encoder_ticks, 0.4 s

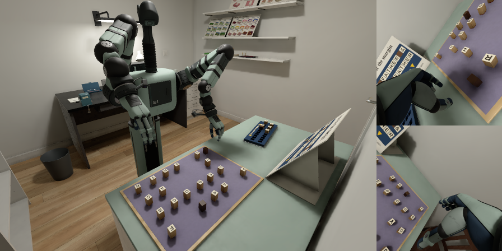R joints 165 -13 -38 115 -39 -18 -2, 483 -292 302, 0 0 -100, 100 0 0, 81, tips 13 -10 103, 18 89 104, 3 90 105, -11 90 102. L joints 130 24 43 138 51 31 8, 418 136 87, 0 1 -100, -100 8 0, 20, tips 13 -17 104, 13 -62 106, 5 -36 62, -8 -34 55. Torso joints 691. Base. Camera 924 -498 561, -67 59 -45, 66 75 -1
3921,1895,1619,3352,1605,1839,2023,81,13,-10,103,18,89,104,3,90,105,-11,90,102,3526,2319,2538,3620,2630,2398,2138,20,13,-17,104,13,-62,106,5,-36,62,-8,-34,55,691,0,0,2048

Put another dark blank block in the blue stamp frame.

3922,1895,1619,3352,1604,1839,2024,81,13,-10,103,18,89,104,3,90,105,-11,90,102,3516,2167,2599,3597,2665,2371,2280,20,13,-16,104,12,-61,106,5,-36,62,-8,-34,55,691,0,0,2048
